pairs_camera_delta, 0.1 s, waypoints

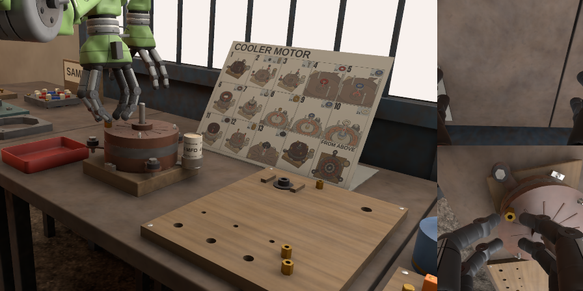R -209 -62 804, 5 98 18, 73 -16 66, 22, tips 18 -19 146, 18 19 147, -18 18 146, -18 -18 147. L -218 -171 1109, -6 95 30, -79 -23 57, 126, tips 19 86 139, 18 -86 139, -18 -86 139, -18 87 139. Base. Camera 307, 6 -95 -30

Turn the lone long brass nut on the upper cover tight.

R: position x=+3 y=-1 z=+3 rotation rx=+1.0 ry=-15.5 rz=-5.3 grip=+1 thumb thumb_x=+0 thumb_y=-1 thumb_z=+0 index index_x=+0 index_y=+0 index_z=+0 middle middle_x=+0 middle_y=+1 middle_z=+0 ring ring_x=+0 ring_y=+0 ring_z=+0 | L: position x=+0 y=+0 z=+0 thumb thumb_x=+0 thumb_y=+1 thumb_z=+0 index index_x=+0 index_y=-1 index_z=+0 middle middle_x=+0 middle_y=+1 middle_z=+0 ring ring_x=+0 ring_y=-1 ring_z=+0 | base forward=+0 left=+0 turn_left=+0.0
